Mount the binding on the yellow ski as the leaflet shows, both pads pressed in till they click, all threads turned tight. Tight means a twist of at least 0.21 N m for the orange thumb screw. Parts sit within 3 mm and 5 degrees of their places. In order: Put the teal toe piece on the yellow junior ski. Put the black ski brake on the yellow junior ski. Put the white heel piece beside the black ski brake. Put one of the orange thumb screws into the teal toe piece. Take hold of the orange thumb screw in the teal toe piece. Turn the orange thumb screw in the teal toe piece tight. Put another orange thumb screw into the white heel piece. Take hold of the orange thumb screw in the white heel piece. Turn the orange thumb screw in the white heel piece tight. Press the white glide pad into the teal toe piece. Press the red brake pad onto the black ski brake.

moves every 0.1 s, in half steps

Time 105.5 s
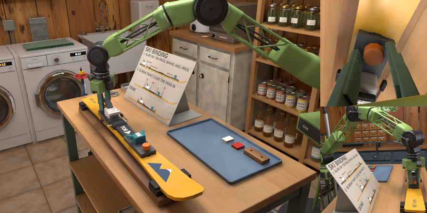C524 R437638555500600500546500589034e544532550

R502500500500500500500
hold
R500500500500500500484
hold
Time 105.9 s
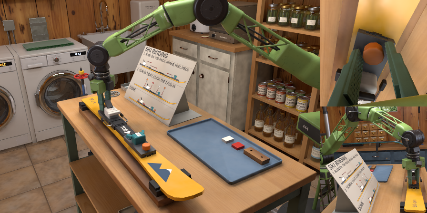C524 R437638555500600500546500589033e544532550

hold
hold
R500500500500512500500
R500500500500542500500
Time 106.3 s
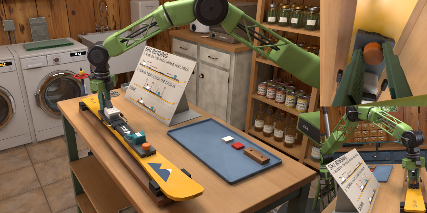C524 R437638555500600500553500585026e544532550

R500500500500566500500
R500500500500576500490
R500500500498576498500
R500500500495576495500
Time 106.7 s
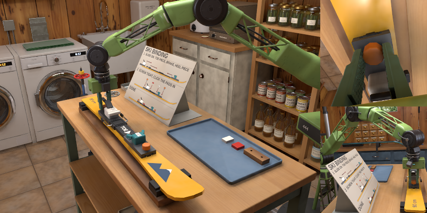C524 R437638555501600499590500543026e544532550

R500500500493576493500
R502500500493576491500
R502500500495574491500
R502500500497574490500
